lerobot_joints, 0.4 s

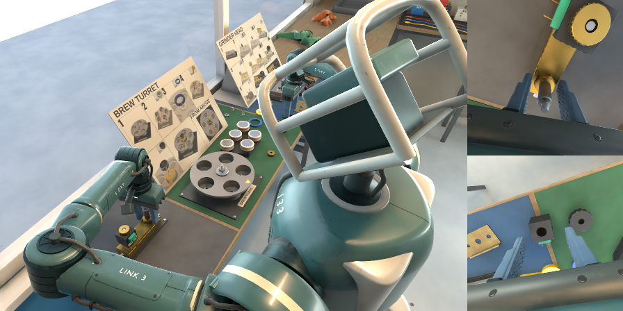R joints 81 75 -82 66 -92 89 -15, 440 -593 72, 0 0 -100, -10 100 0, 58. L joints 95 25 -104 87 -85 79 -8, 496 91 51, 0 0 -100, 94 34 0, 37. Torso joints 355. Base. Camera -30 390 761, 46 -60 -66, -79 -61 0
{"right_j1.pos": 81.4, "right_j2.pos": 75.1, "right_j3.pos": -82.0, "right_j4.pos": 65.7, "right_j5.pos": -91.9, "right_j6.pos": 89.0, "right_j7.pos": -15.1, "right_grip.pos": 52, "left_j1.pos": 94.6, "left_j2.pos": 24.5, "left_j3.pos": -103.6, "left_j4.pos": 87.3, "left_j5.pos": -85.1, "left_j6.pos": 78.9, "left_j7.pos": -8.3, "left_grip.pos": 34, "t1.pos": 355.3, "forward.pos": 0.0, "left.pos": 0.0, "turn_left.pos": 0.0}

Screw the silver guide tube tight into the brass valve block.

{"right_j1.pos": 81.5, "right_j2.pos": 75.1, "right_j3.pos": -81.9, "right_j4.pos": 65.7, "right_j5.pos": -91.9, "right_j6.pos": 89.1, "right_j7.pos": -15.1, "right_grip.pos": 52, "left_j1.pos": 96.5, "left_j2.pos": 24.1, "left_j3.pos": -106.0, "left_j4.pos": 87.4, "left_j5.pos": -83.3, "left_j6.pos": 77.4, "left_j7.pos": 42.8, "left_grip.pos": 34, "t1.pos": 354.5, "forward.pos": -0.1, "left.pos": -0.1, "turn_left.pos": 0.0}
